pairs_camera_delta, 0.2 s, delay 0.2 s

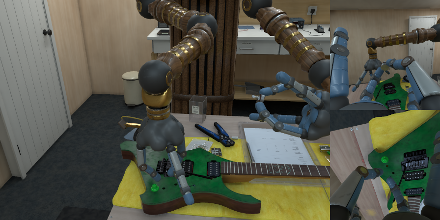R -2 177 819, 7 91 42, 90 -24 36, 21, tips 0 -20 179, 146 0 158, 0 20 179, -144 0 160. L 250 -26 740, -94 -30 16, 34 -89 32, 17, tips 0 18 178, 128 0 172, 0 -19 178, -128 0 172. Camera 1532, -4 -89 -45

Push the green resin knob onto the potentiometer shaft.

R: position x=-9 y=+0 z=+1 rotation rx=-0.5 ry=-1.0 rz=-0.7 grip=-1 thumb thumb_x=+0 thumb_y=+1 thumb_z=+0 index index_x=+0 index_y=+0 index_z=+1 middle middle_x=+0 middle_y=-1 middle_z=+0 ring ring_x=-3 ring_y=+0 ring_z=-2 | L: position x=+0 y=+0 z=+0 grip=-15 thumb thumb_x=+0 thumb_y=-10 thumb_z=-5 index index_x=+0 index_y=+0 index_z=+0 middle middle_x=+1 middle_y=+15 middle_z=-8 ring ring_x=+0 ring_y=+0 ring_z=+0
